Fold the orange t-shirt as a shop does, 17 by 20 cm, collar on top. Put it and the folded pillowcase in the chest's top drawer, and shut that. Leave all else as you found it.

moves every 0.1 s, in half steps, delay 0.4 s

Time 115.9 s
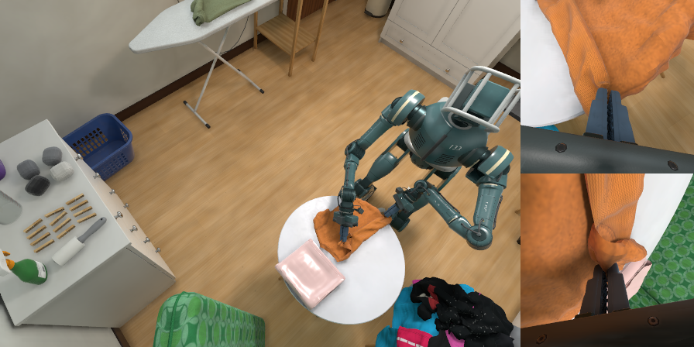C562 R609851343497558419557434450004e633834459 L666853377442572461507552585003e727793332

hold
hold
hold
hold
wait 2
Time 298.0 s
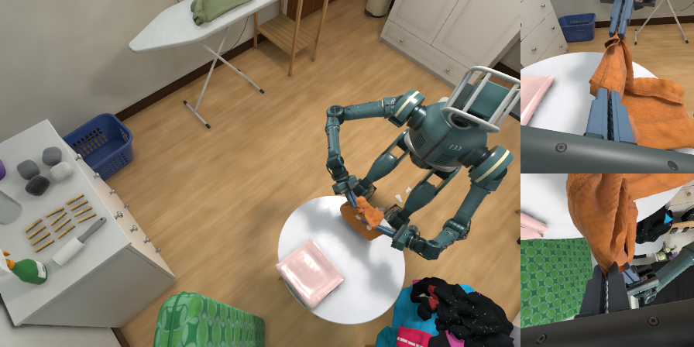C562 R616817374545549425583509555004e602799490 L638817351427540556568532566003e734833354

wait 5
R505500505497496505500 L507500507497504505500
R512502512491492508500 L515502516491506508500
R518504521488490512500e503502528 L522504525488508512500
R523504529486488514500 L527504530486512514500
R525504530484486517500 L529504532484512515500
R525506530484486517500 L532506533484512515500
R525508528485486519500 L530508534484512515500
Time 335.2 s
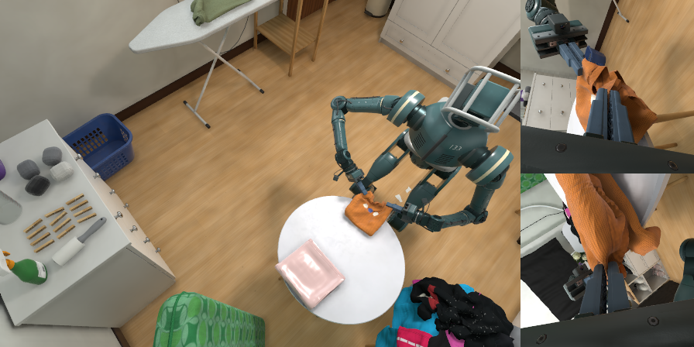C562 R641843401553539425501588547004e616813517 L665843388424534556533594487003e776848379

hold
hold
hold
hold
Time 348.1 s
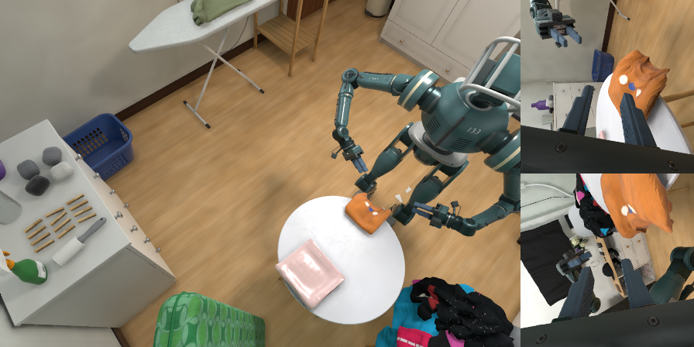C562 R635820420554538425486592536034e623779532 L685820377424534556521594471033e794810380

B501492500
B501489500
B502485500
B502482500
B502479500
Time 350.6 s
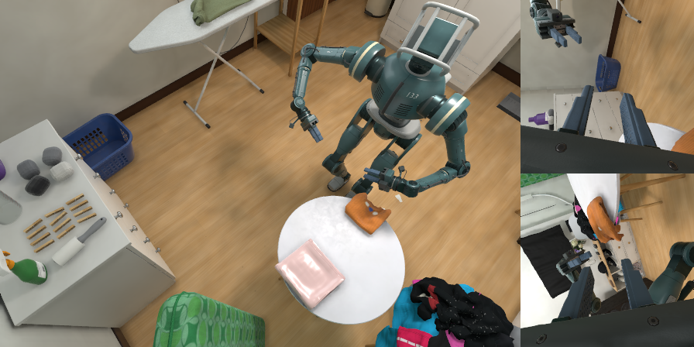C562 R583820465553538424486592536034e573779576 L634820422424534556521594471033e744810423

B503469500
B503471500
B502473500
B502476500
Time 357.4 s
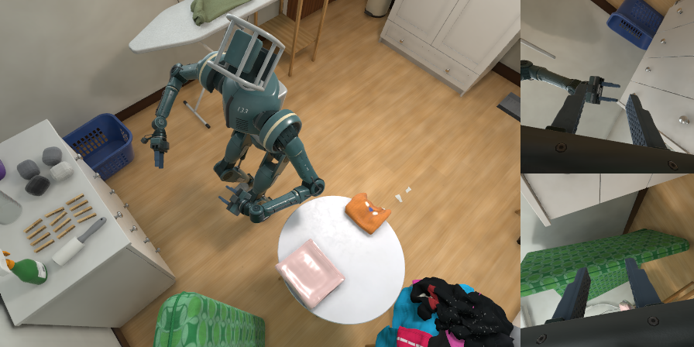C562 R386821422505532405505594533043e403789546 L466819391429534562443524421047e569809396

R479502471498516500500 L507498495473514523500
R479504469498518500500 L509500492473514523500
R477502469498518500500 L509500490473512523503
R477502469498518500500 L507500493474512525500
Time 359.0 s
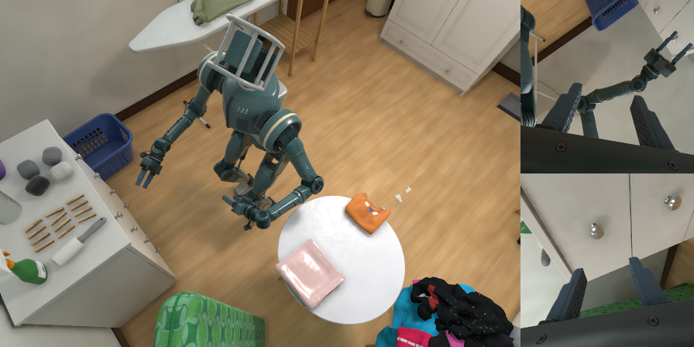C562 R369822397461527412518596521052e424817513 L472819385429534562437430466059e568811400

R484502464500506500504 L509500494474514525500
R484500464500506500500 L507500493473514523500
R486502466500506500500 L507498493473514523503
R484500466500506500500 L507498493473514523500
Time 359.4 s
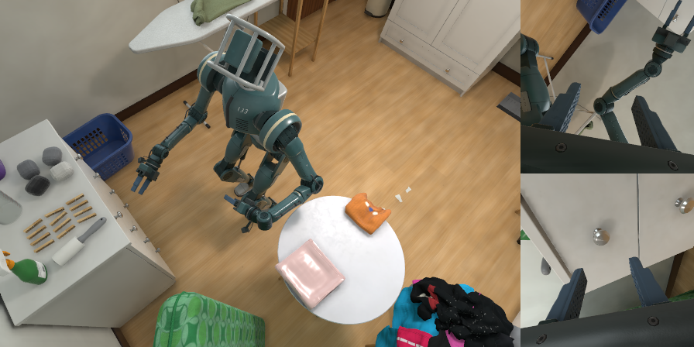C562 R366822388456526414519596520052e425818503 L474818383429534561450414491062e568811400

R484502466498506500500 L507498493473512523500
R487502472 L505498493479510518500
R493502481500502500500 L505500495484508513500
R496500490 L504500497491504508500
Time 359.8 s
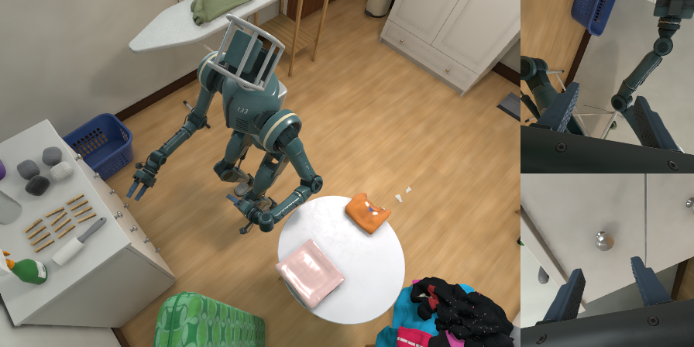C562 R362823381453527416520596519056e426817493 L476818382429534562466407513065e567811400

hold
hold
hold
R493504495498502502500
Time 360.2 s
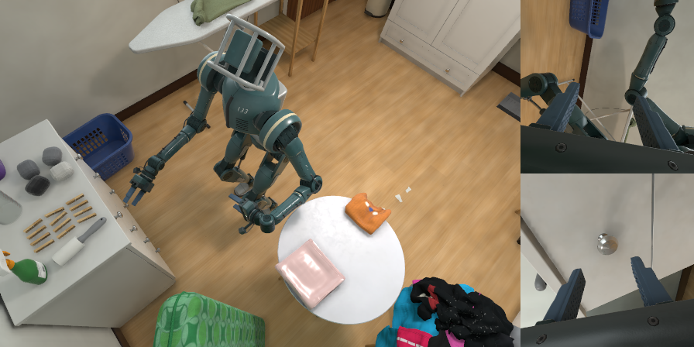C562 R360823375451526417521596518056e426815486 L477818380429534562479406529065e567812400

R486508488497504505495
R481514481493506507500
R478518475491508510495
R475516472491508510500
R475514470495504507500
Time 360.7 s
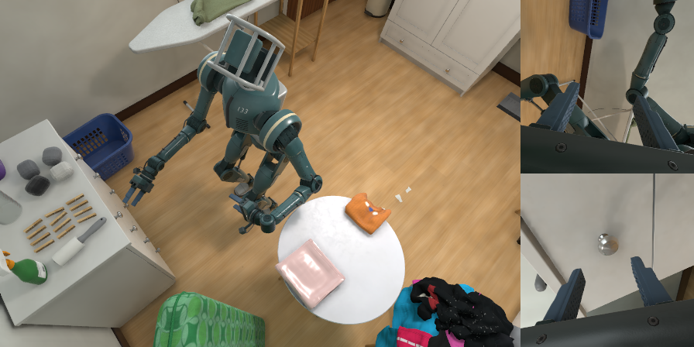C562 R359823375450525417520596517056e426815485 L477818381429534562480406529065e567812401

R474510468497502505500
R476508467
R481506471
R487504480
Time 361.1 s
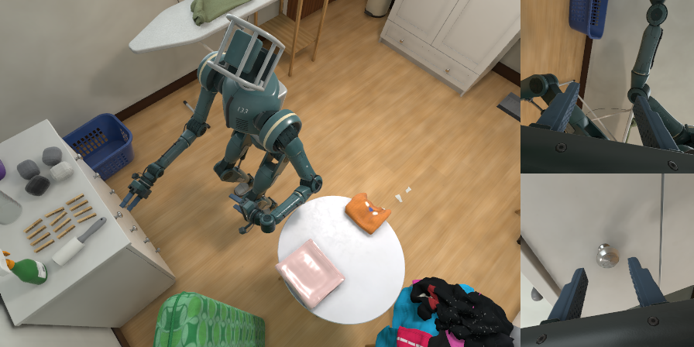C562 R355826370445518419515598511049e427812477 L477818381429534562480406529065e567812401

R492502491
R498500498
hold
hold
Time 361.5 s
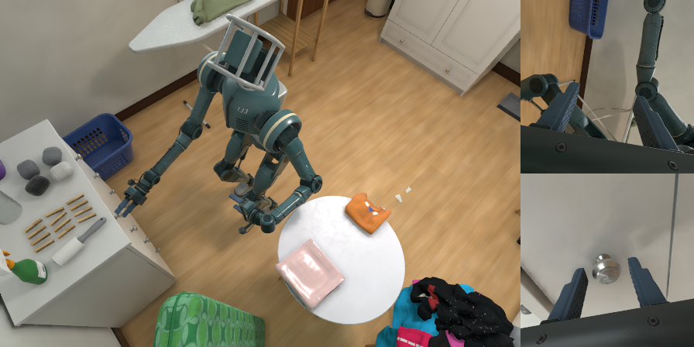C562 R350828363443515419513599509049e423805469 L477818381429534562480406529065e567812401

R500500500500500500460
R500500500500500500460
R500500500500500500460
R500500500500500500460
hold
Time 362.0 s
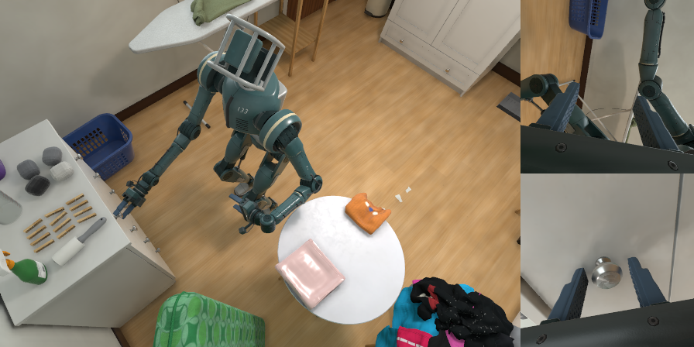C562 R349828362443515419513599510049e422803467 L477818381429534562480406529065e567812401

hold
hold
hold
hold
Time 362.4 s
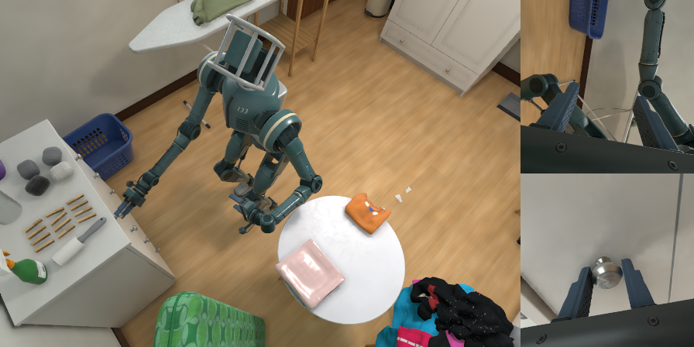C562 R349828362443515419513599510035e422803467 L477818381429534562480406529065e567812401

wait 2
R507500505
R516500514
R528500524
R538500532
R545500537
R542500536500500500500
R537500530
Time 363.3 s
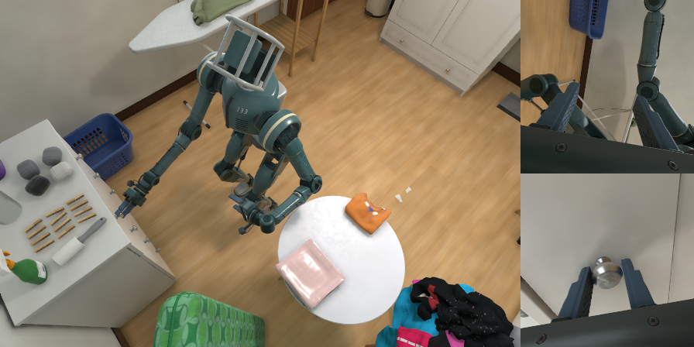C562 R350828363443515419513599510035e423805468 L477818380429534562480406529065e567812401

R535500531
R537500530e528524538
R538500532e528522538
R537500530
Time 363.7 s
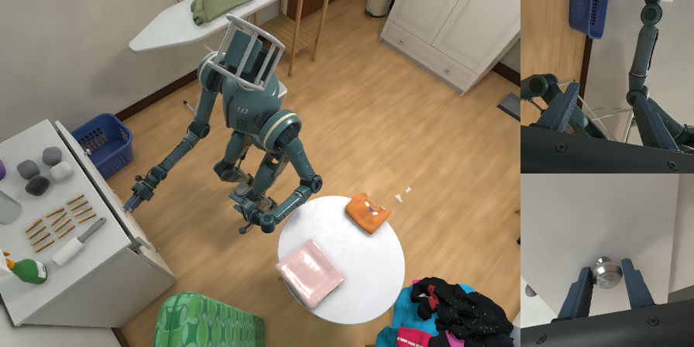C562 R358828371443516419513599510035e431813476 L477818381429534562480406529065e567812401

R537500530
R537500530
R537500530
R537500528e526512536
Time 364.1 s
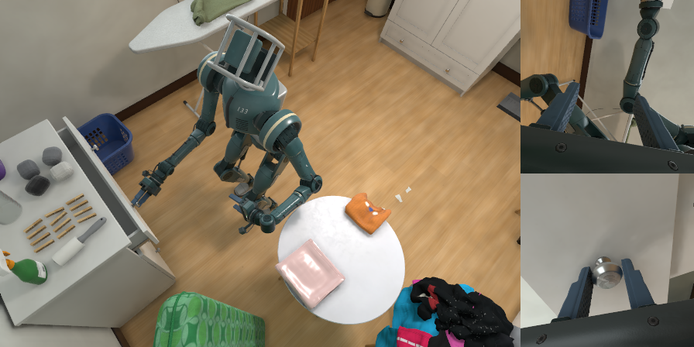C562 R366828377443516419513599510035e438818484 L477818380429534562480406529065e567812401

R537500528e521510539
R539500530e523510539
R539500530e526508538
R539500528e526506536
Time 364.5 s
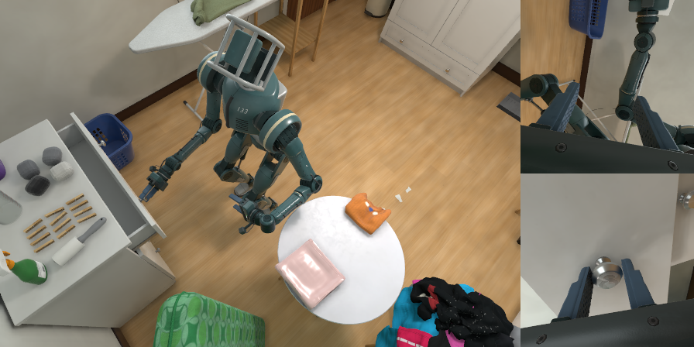C562 R373828384443516419513599510035e445821491 L477818380429534562480406529065e567812401

R539500528e524504537
R539500528
R539500528
R532500521e517502532 L500500500
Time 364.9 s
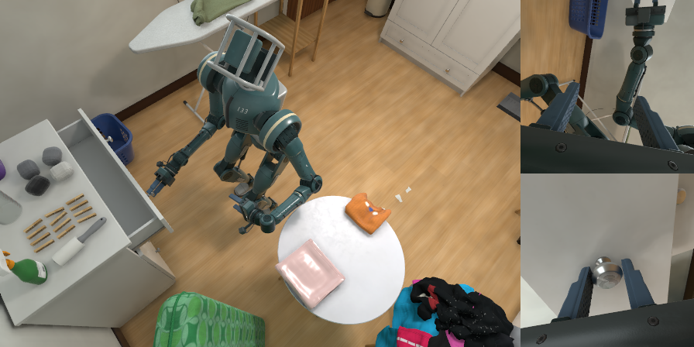C562 R381828390443516420514599510035e450823499 L477818381429534562480406529065e567812401

R525500514
R515500506
hold
hold
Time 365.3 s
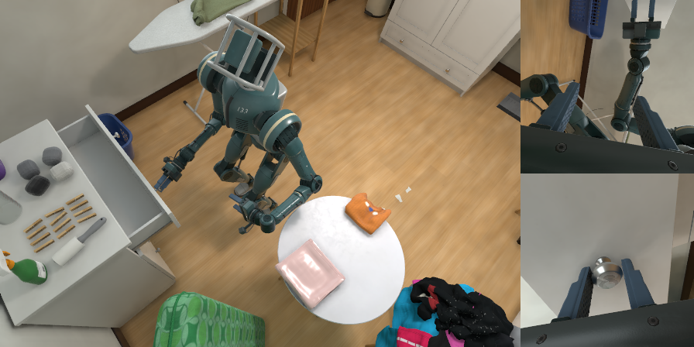C562 R388828397443516420513599510035e456824506 L477818381429534562480406529065e567812401

hold
R510500500
R515500508e501498516
R523500515e502498526
R525500518e505498530
R528500520e507498531
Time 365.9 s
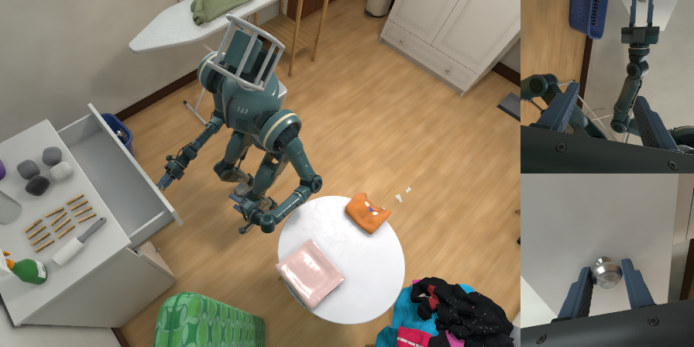C562 R390828399443516420513599510035e457824509 L477818381429534562480406529065e567812401

R528500522e513496530
R528500522e519496527
R526500522e515496528
R519500519
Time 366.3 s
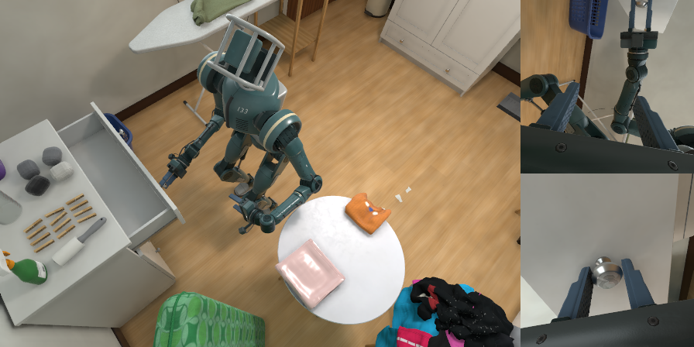C562 R393828401443516420513599510035e458824513 L477818380429534562480406529065e567812401

R514500514
hold
hold
hold
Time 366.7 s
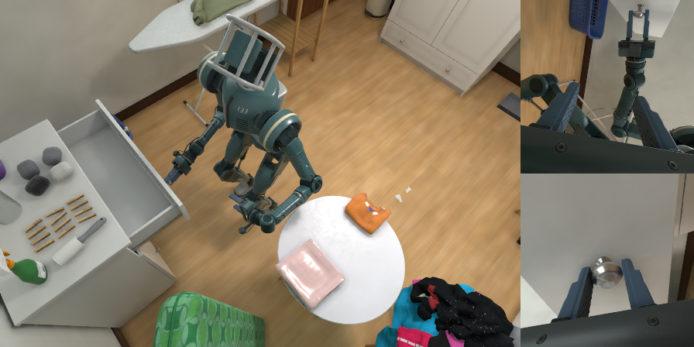C562 R398828406443516420513599510035e462823519 L477818380429534562480406529065e567812401

Re487500508
hold
Re474500512
R505498505
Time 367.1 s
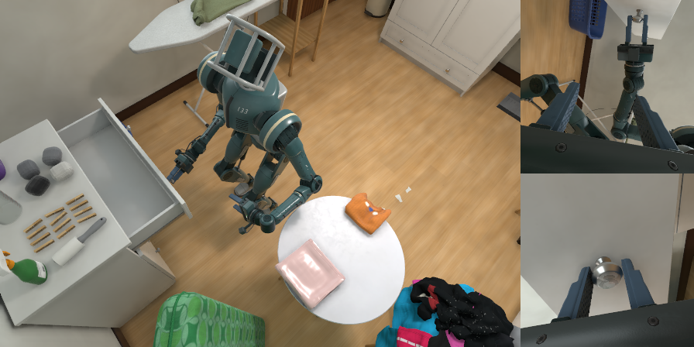C562 R400828408443516419513599510035e463823521 L477818380429534562480406529065e567812401

R515498516
R519498519
R514498514
hold
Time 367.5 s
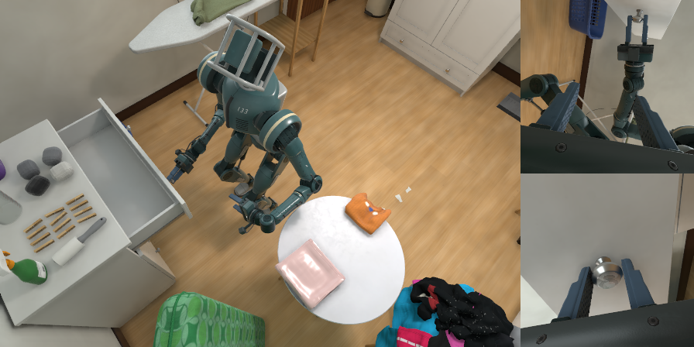C562 R400828408443516419513599510035e461823522 L477818380429534562480406529065e567812401

hold
hold
Re485500507
Re475500510
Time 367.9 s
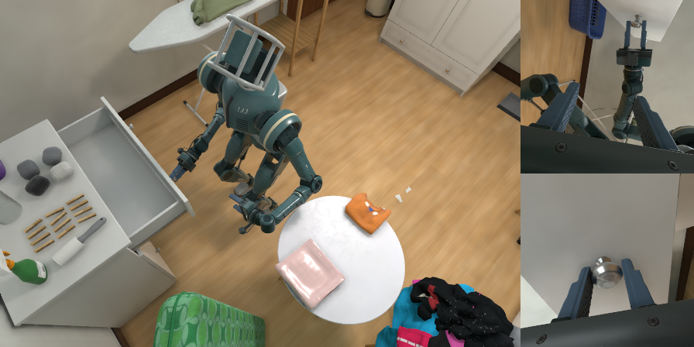C562 R403828410443515419513599510035e463822525 L477818381429534562480406529065e567812401

Re469498511
R505498505
R514498514
R519498519
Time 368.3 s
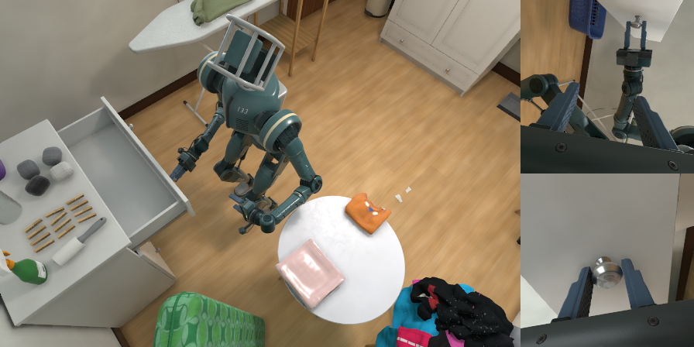C562 R403828410443515419513599510035e462822525 L477818380429534562480406529065e567812401

R514498514
hold
hold
Re483500507
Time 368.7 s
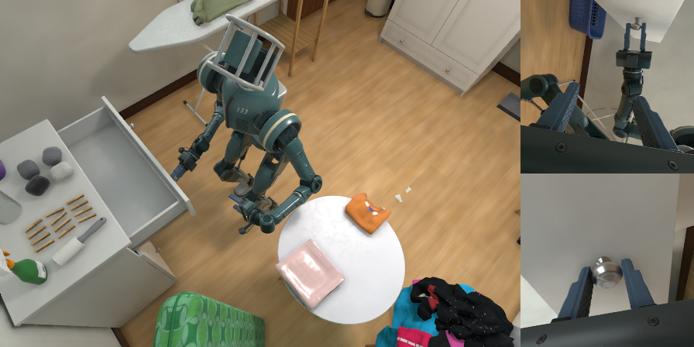C562 R404828412443515419513599509035e460822527 L477818380429534562480406529065e567812401

Re473500510
Re467500511
R500498502e466498514
R505498505e478496514
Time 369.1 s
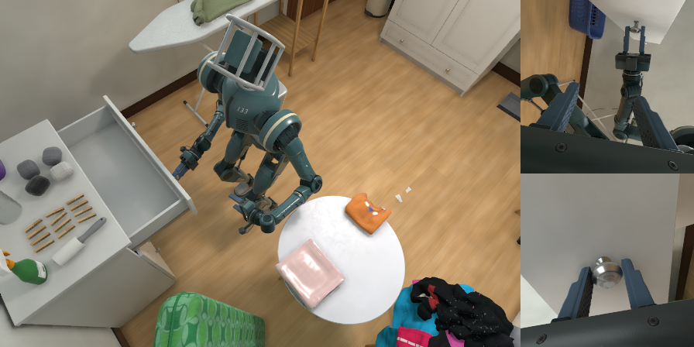C562 R406828413443515419513599509035e462821528 L477818380429534562480406529065e567812401

R510498511
R515498516
R517498516
R512498512
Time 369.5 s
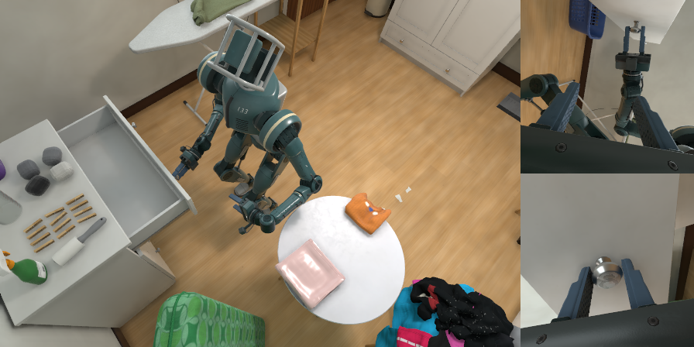C562 R406828413443515419513599510035e457821530 L477818380429534562480406529065e567812401

hold
hold
hold
hold
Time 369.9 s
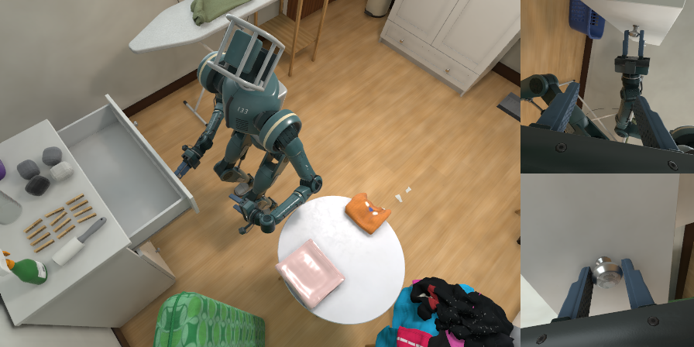C562 R408828415443515419513599509035e459820532 L477818380429534562480406529065e567812401

Re473498508
Re456496513
R505498505
R510498509
R514498514
R517498516
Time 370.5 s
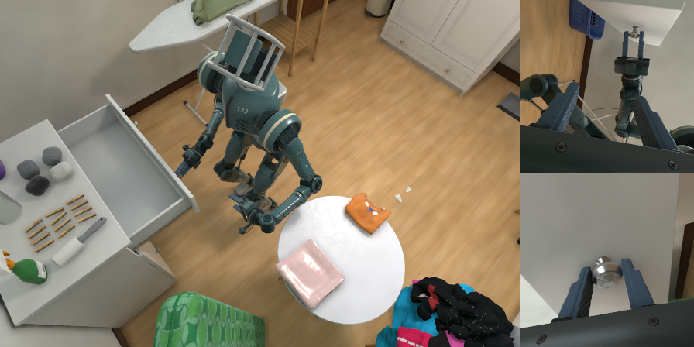C562 R408828415443515419513599510035e458820533 L477818380429534562480406529065e567812401

R514498514
hold
hold
hold
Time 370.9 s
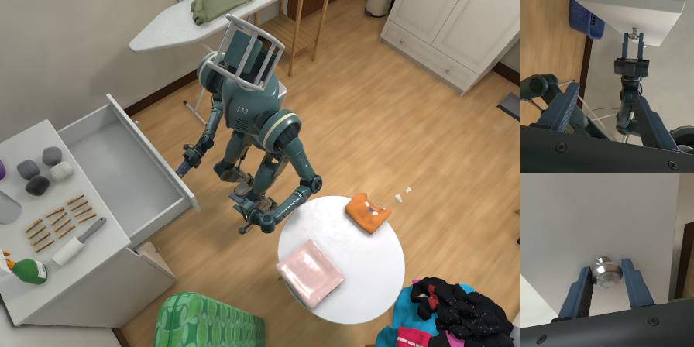C562 R409828416443515419513599510035e456819535 L477818380429534562480406529065e567812401

hold
Re475498508
Re457496511
R507498507
R517498517e493492519
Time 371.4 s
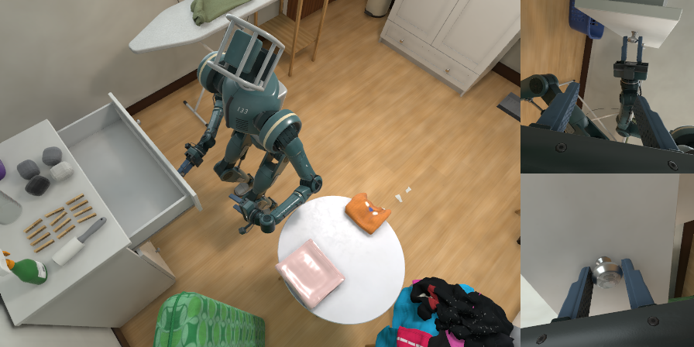C562 R411828418443515419513599510035e457819536 L477818380429534562480406529065e567812401

R522498521
hold
hold
hold
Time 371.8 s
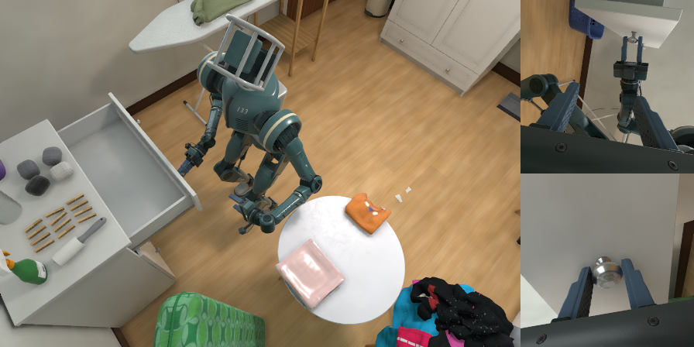C562 R411828418443515419513599510035e452818537 L477818380429534562480406529065e567812401

R502500502
R497500496500498498515
R495500497
hold
R500504500502500500500
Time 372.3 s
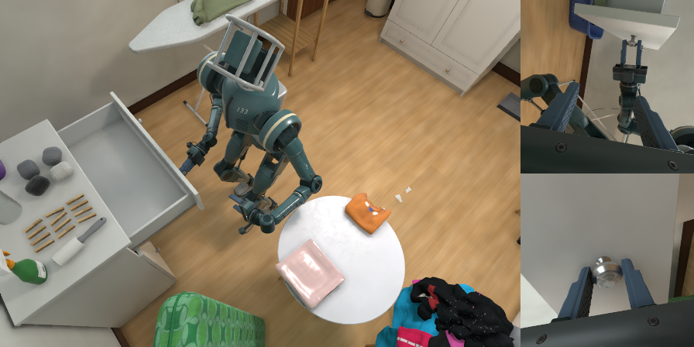C562 R413828419443515419513599510035e453818539 L477818380429534562480406529065e567812401

hold
hold
hold
Re490500500
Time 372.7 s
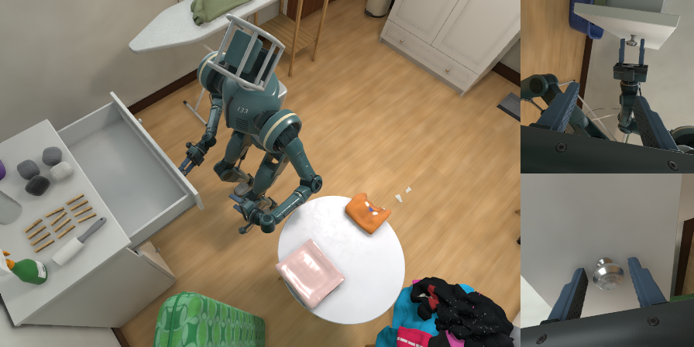C562 R412828419444515419513599509050e452818539 L477818381429534562480406529065e567812401

Re474498500
Re460496502
R505498507500500500503
R516496522
R520494535502496500507
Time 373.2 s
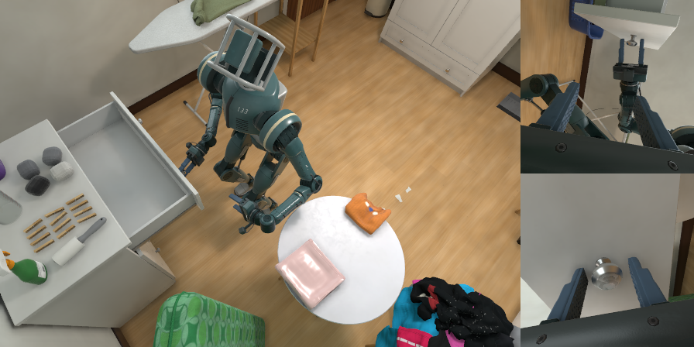C562 R412829419443516419513599510050e451818539 L477818381429534562480406529065e567812401

R515492542502488498500
R505490542504478497500
R496492537506470497500
R489490534508468497504
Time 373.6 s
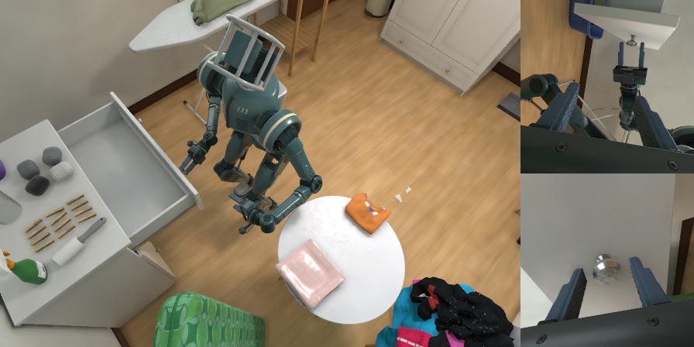C562 R414828421444516419513599510053e447817541 L477818380429534562480406529065e567812401

R487490534508468497500
R489492534506466497500
R489494534505466495500
R489492534507468495504
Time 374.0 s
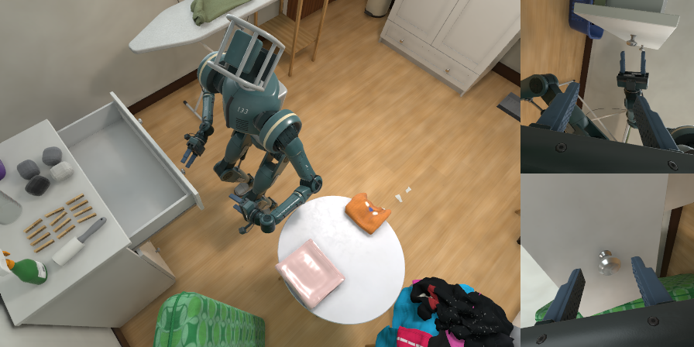C562 R415826431459520411513598516061e438808553 L477818381429534562480406529065e567812401

R488492536508468497500
R489494534508470497500
R492496526506478497500
R496496515502486500500
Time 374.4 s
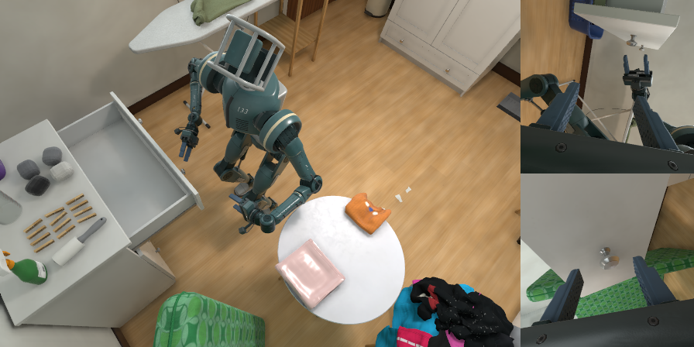C562 R413825438482525405511597523065e424792562 L477818381429534562480406529065e567812401

R499498506500494500500
hold
hold
hold
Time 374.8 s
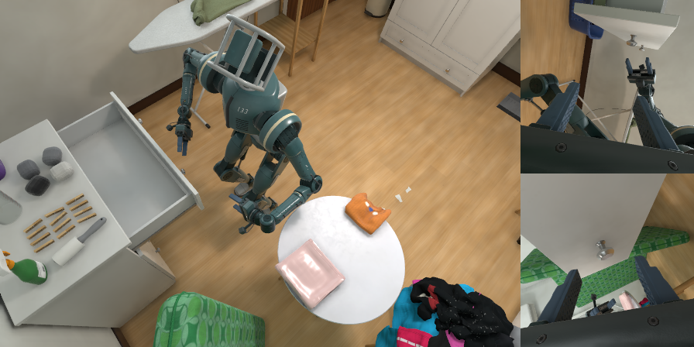C562 R410823445500529404509595529065e418781567 L477818381429534562480406529065e567812401

B496501500
B490504501
B482507501
B475509501
B469511502
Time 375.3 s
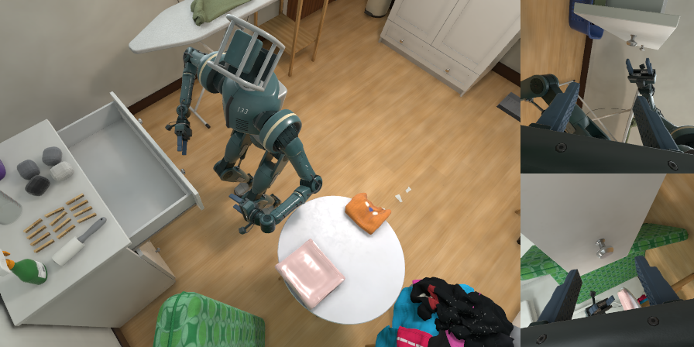C562 R410823445502529404508595529065e419781568 L477818381429534562480406529065e567812401

B462514502
B456516502
B451518503
B446520503
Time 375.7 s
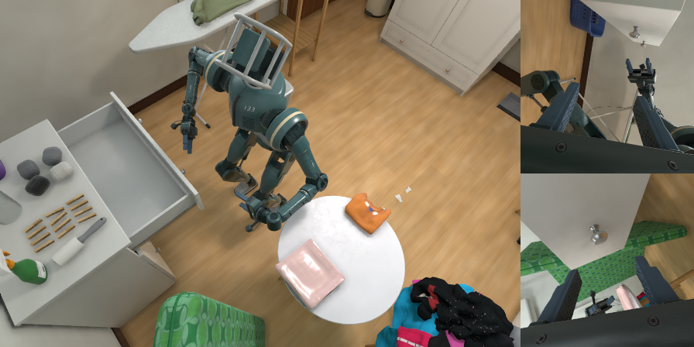C562 R417823447502529404508595529065e425781570 L484818383429534561480406529065e574812403

B442521503
B438522503
B435524504
B433525504
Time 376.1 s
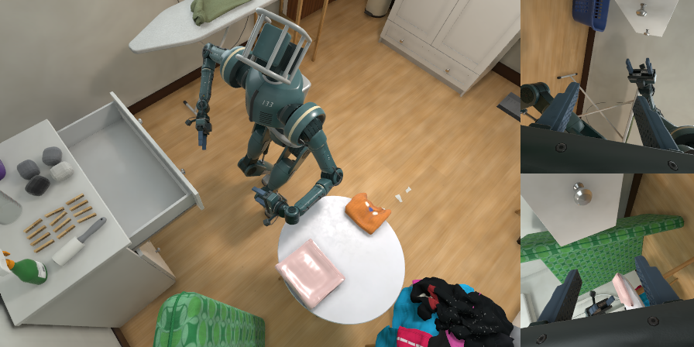C562 R438823454503529404508595529065e442781576 L505818391428534561479406529065e592812411

B432525504
B431525504
B431525504
B432525504
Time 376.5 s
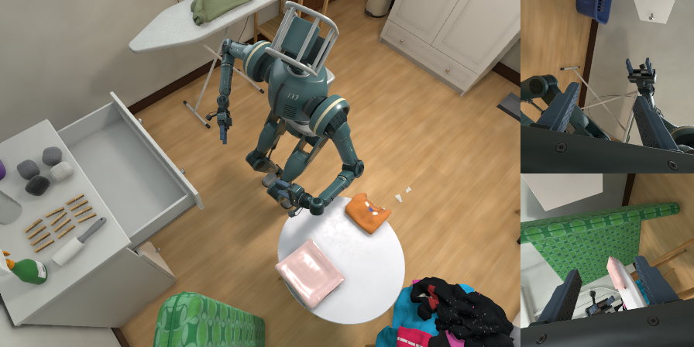C562 R465823464504529404508595529065e467781585 L533818401428534560479406528065e619812421

B434524504
B436523504
B439522503
B443521503
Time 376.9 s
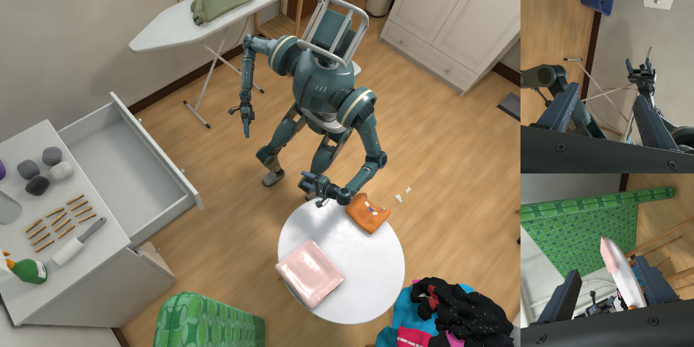C562 R494823474505529404507595529065e495781596 L563818412427534559479406528065e648812434

B448519503
B454517503
B459515502
B465513502
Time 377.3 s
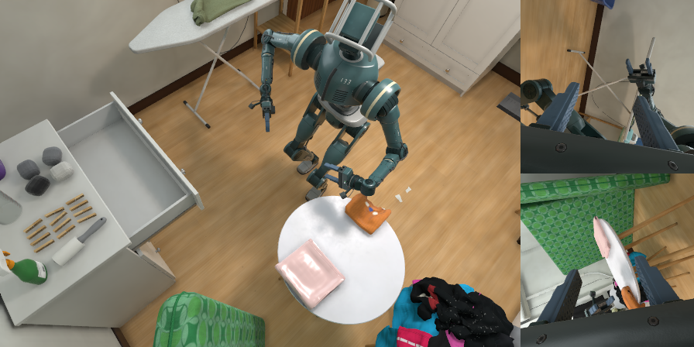C562 R521823485506529404507595529065e521781606 L590818423426534558479406528065e676812446

B471510502
B478508501
B485506501
B493503500
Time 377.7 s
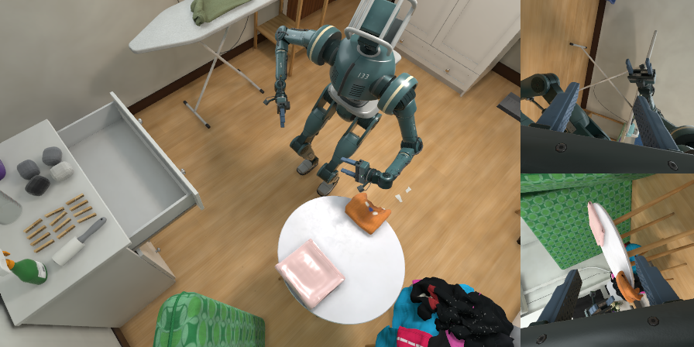C562 R540823492506529404507595529065e540781614 L610818431426534558478406528065e697812455

B498501500
B500503500
B499506500
B499510500
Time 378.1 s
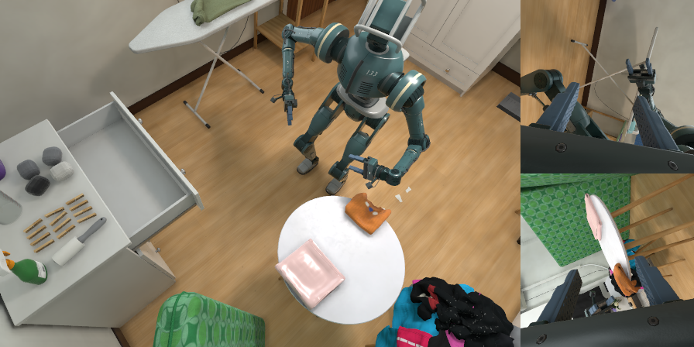C562 R548823495507529405506595529065e550781618 L618818434426534558478406528065e707812459

R500500500 B498513500
B498516500
B498518500
B498521500
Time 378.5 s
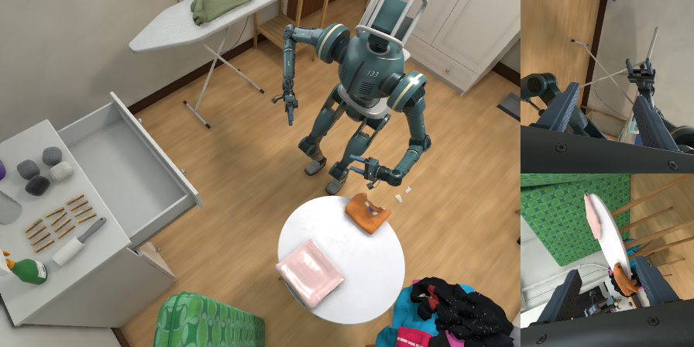C562 R550823494507529405506595529065e551781617 L620818433426534558478406528065e708812459

B497524500
B497526500
B497528500
B496531500
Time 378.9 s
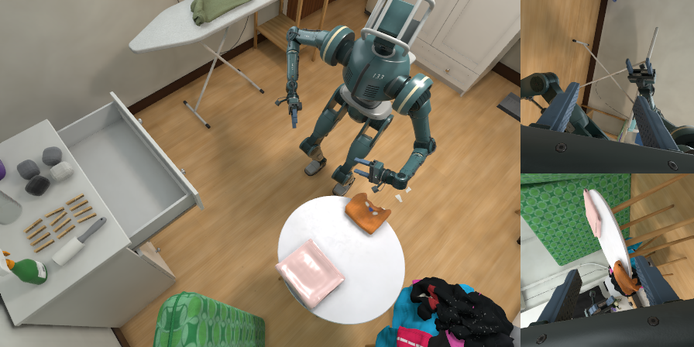C562 R555823490507529405506595529065e556781613 L625818429426534558478406528065e713812455

B496533500
B496534500
B496536500
B496537500
